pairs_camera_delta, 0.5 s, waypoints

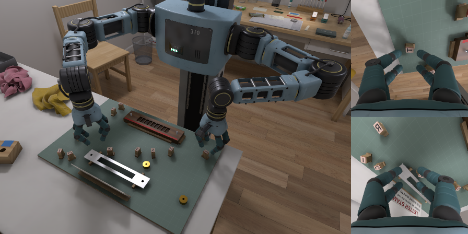R -270 62 761, -2 74 68, 93 -24 29, 30, tips 19 -22 131, 19 23 131, -19 23 131, -19 -23 131. L 120 95 798, -3 75 66, -77 -44 46, 29, tips 19 22 131, 19 -23 132, -19 -23 132, -19 23 132. Base. Camera 659, 4 -75 -66

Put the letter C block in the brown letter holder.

R: position x=-77 y=+55 z=-14 rotation rx=-0.6 ry=-10.5 rz=-8.3 grip=-5 thumb thumb_x=+0 thumb_y=+3 thumb_z=+0 index index_x=+0 index_y=-3 index_z=-1 middle middle_x=+0 middle_y=-3 middle_z=-1 ring ring_x=+0 ring_y=+3 ring_z=-1 | L: position x=+0 y=+0 z=+0 rotation rx=+0.1 ry=+0.0 rz=+0.0 grip=-5 thumb thumb_x=+0 thumb_y=-2 thumb_z=-1 index index_x=+0 index_y=+3 index_z=-1 middle middle_x=+0 middle_y=+3 middle_z=-1 ring ring_x=+0 ring_y=-3 ring_z=-1 | base forward=+0 left=+0 turn_left=+0.0
